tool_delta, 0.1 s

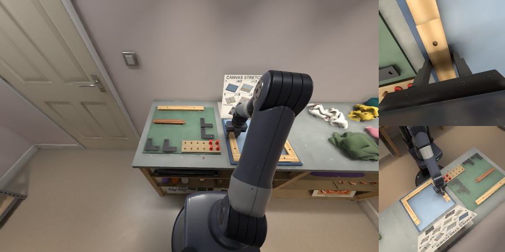R 270 650 474, 0 100 1, 100 0 -2, 50. Base. Camera 682, 0 76 65, 100 0 0

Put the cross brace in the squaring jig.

R500500490 B500500500
